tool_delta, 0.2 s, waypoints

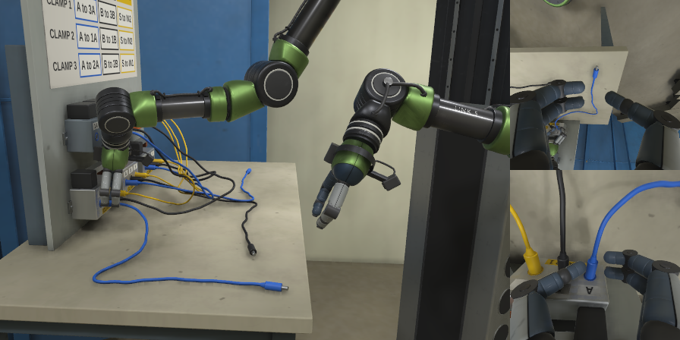R -326 335 987, -13 99 -2, 19 0 -98, 22, tips 0 -20 130, 12 20 130, -12 19 130. L 113 273 716, -38 92 7, -18 0 -98, 26, tips 0 22 130, 12 -21 130, -12 -21 130. Base. Camera 405, 0 25 97, 100 -1 0

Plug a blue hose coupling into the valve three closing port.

R508505487499499502499t500500500m500500500 L500500500t500500500i500500500m500500500
